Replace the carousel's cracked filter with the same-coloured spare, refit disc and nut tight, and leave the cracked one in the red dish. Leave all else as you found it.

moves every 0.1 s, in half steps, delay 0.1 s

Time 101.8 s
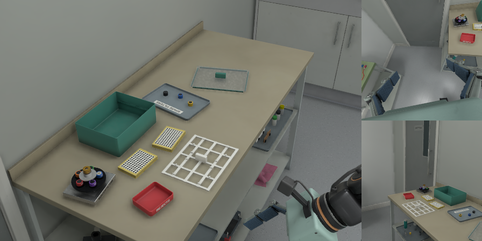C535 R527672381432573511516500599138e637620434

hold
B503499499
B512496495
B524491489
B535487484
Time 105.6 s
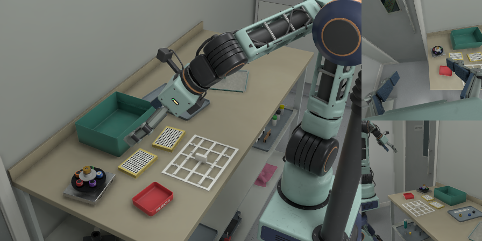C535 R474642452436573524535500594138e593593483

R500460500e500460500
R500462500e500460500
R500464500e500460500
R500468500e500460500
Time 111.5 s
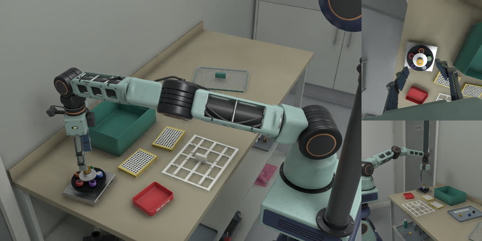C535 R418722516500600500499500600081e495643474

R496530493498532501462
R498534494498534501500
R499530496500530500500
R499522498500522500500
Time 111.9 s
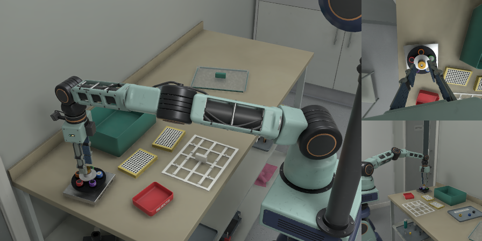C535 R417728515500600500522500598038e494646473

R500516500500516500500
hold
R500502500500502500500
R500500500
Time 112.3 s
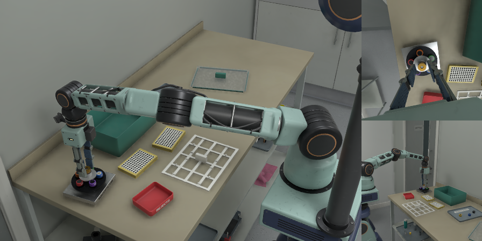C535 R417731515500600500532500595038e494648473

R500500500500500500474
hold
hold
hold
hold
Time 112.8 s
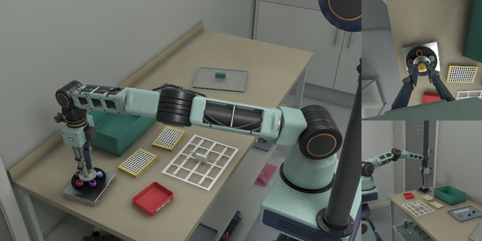C535 R417731515500600500532500595024e494648473

hold
hold
hold
R499500498500450500500e500500497
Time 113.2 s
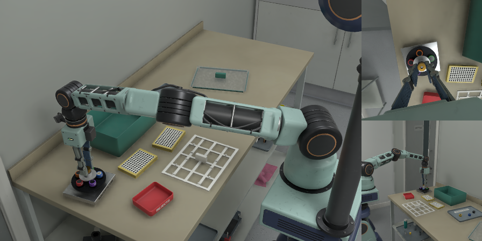C535 R417731515500600500532500595023e494648473

R499500498500400500500
R500500500500384500500
R500500500502382499504
R500500500502380499500
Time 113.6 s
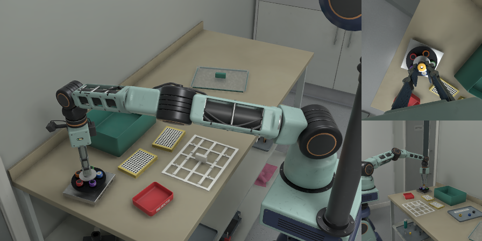C535 R417731515500600500463500593023e494647474

R500500500502380499500e501496504
R500500500500382500500
R499500498500382500500
R499500498500384500500
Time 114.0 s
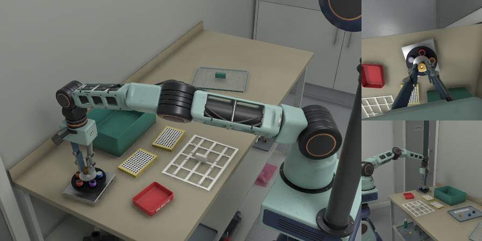C535 R418731515500600500402500518024e495644476

R499500498502382499500
R499500498502382499500
R499500498499382498500e504498510
R497500500499382498500
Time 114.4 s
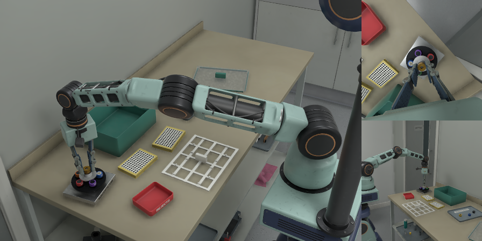C535 R418731515499600500418500443024e495642477

R499500498502382499500
R499500498502380499500
R499500498502382499500
R499500498500384500500
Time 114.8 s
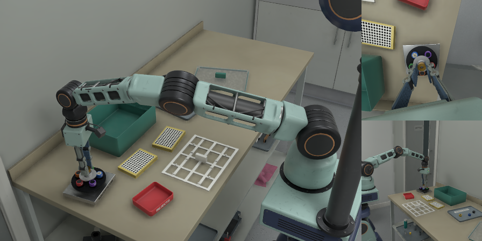C535 R418731515500600500494500400024e496641480

R499500498500382500500e502496509
R499500498500382500500
R497500497500380500500
R497500497500382500500
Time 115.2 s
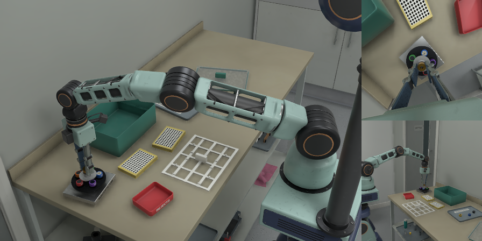C535 R418731515500600500575500434024e497640483

R497500497500384500500
R497500497500382500500
R497500497500380500500
R499500498500382500500e502498509
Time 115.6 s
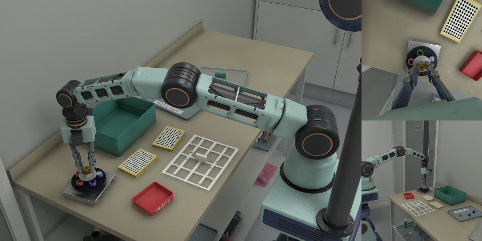C535 R418731515500600500599500516024e498639486

R499500498500390500500
R500500497500432500500
R500500497500476500500
hold
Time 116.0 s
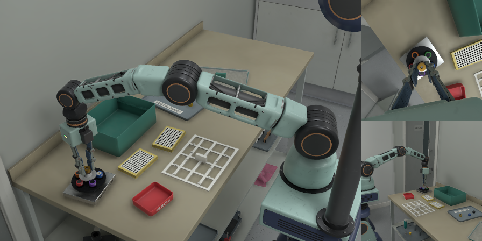C535 R418731515499600500569500572024e498639488

hold
R499500498500500500510
R499500498499500498508
hold
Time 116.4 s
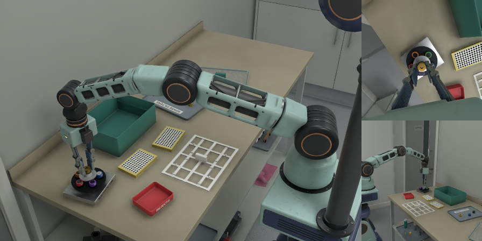C535 R417731515500600500569501573031e498639488

hold
R500500500500528500500
R500500500500576500500
R502500499500608500500
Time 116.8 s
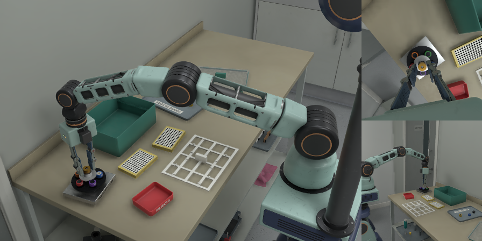C535 R417731515500600500580500560032e498640488

R501500502500616500500
R500498500500616500500
R500500500500618500500
R500500500500618500500
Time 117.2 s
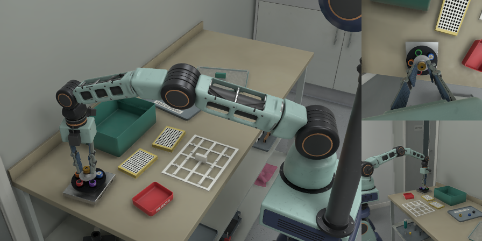C535 R417731515500600500597500477032e497640485

R500500500500618500500e494508481
R500500500500618500500
R500500500500618500500
R500502500498620501500
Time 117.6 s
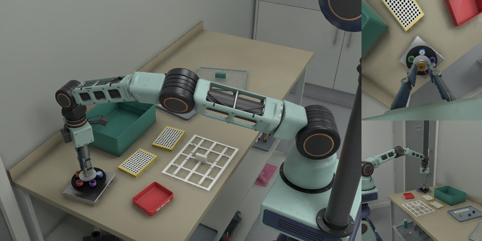C535 R417731514500600500543500410032e496641482

R500500500498620501500
R500500500500618500500
R500500500500616500500
R500500500500618500500e497508484
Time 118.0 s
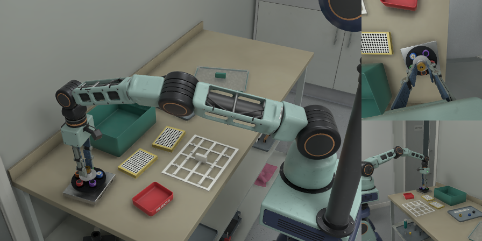C535 R417731515500600500456500410032e496642480

R500500500500618500500
R500500500500620500500
R501500502500618503500
R500500500500618503500
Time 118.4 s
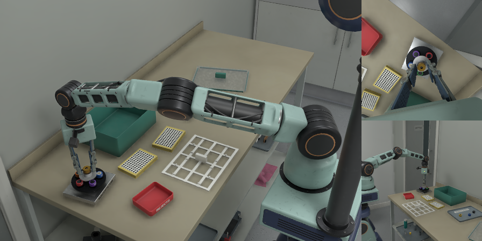C535 R417731515500600500402500479032e495644477

R499500498500618500500e496514490
R500500500500616500500
R500502500498616501500
R500500500498592501487
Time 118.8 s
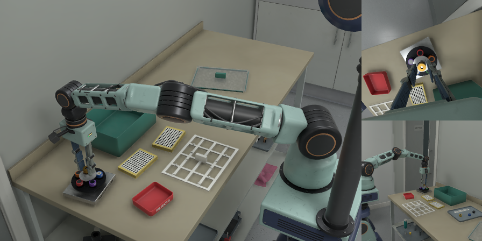C535 R417731514500600500423500563032e494645475

R500500500500544500500
R500500500
hold
hold
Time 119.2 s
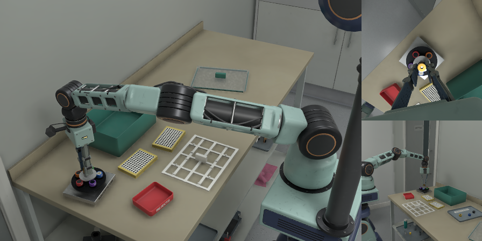C535 R417731515500600500446500584024e494646474

R500500500500500500494
R500500500500474500500
R500498500500426500500e500498500
R500498500502392499500
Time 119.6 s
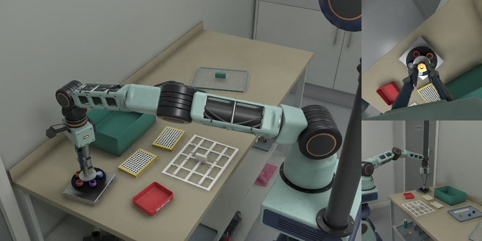C535 R417731515500600500433500574023e494646475

R500498500502382499500
R500498500500382500500
R500498500499382498500
R498498501500382497500
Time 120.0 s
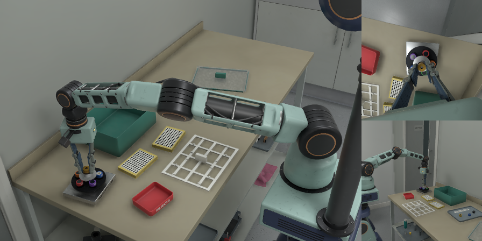C535 R418731514499600500400499495023e495644476

R498498501502382499500
R498498501500384500500
R497498500500380500500e504496507
R497498500500380500500
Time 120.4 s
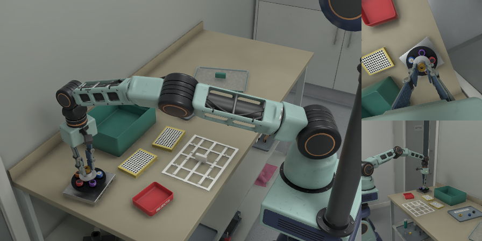C535 R418731515500600500441500419023e495642479

R497498500500382500500
R497498500500380500500
R497498500500382500500
R496498498500382500500
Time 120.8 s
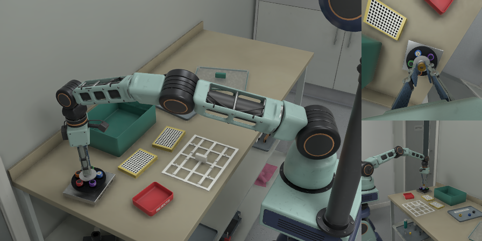C535 R418731515500600500528500404023e496641481

R497498497500382500500
R497498497500380500500e502496506
R497500497500382500500
R497500497500382500500
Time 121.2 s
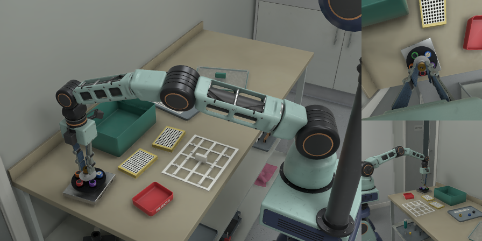C535 R418731515500600500592500462023e497640484

R497500497500382500500
R499500496500382500500
R499500496499384498500
R499500496499408498500
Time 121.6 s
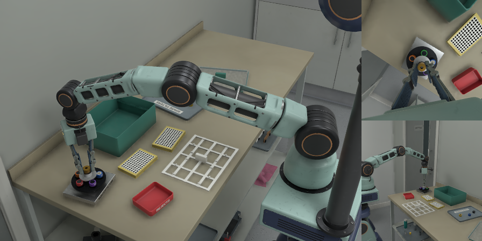C535 R417731515500600501588500548023e498639487

R500500497500456500500
hold
hold
R500500497499500498510
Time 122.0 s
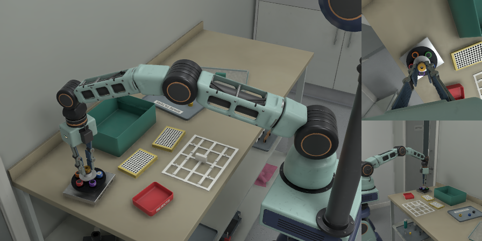C535 R417731515499600500569500573023e499638489

R500500497499500498508
hold
R500500500
R500500500500510500500
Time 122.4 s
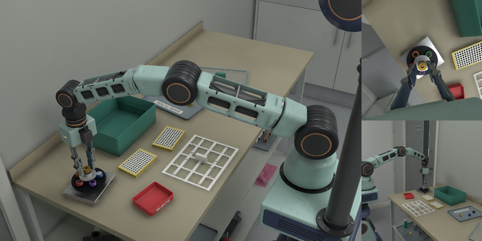C535 R417730514500600500569500573032e498639489

R500500500500550500500
R500500500500594500500e497502484
R500500500500614500500
R501500502500618500500
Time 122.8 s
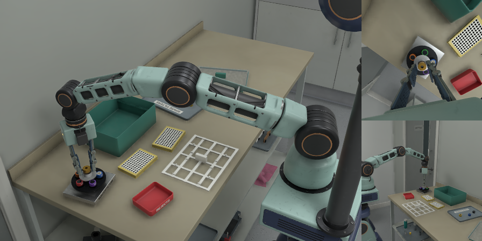C535 R417731514500600500595500532032e498639487

R500500500498618501500
R500500500498618501500
R500498500500616500500e494506481
R500500500500618500500
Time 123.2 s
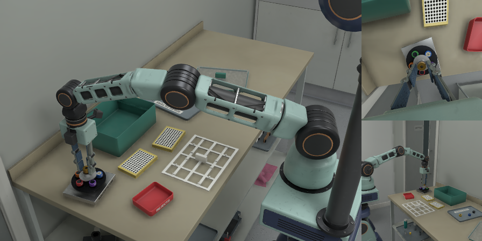C535 R417730515500600499584500446032e497640485

R500500500500618500500
R501500502500618500500
R501500502500616500500
R500502500500618500500
